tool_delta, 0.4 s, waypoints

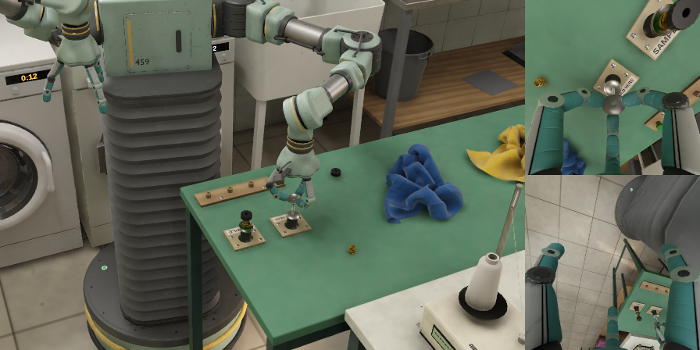R -380 860 1482, 0 100 0, 97 0 23, 142, tips 0 -82 147, 71 41 147, -71 41 147. L 118 1039 1336, 0 100 0, -100 0 1, 26, tips 0 23 131, 18 -10 131, -17 -9 131. Camera 1118, 2 59 81, 100 -4 0

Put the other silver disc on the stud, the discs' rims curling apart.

R500499500 L500500504501500499485t500498499i497502498m503501498
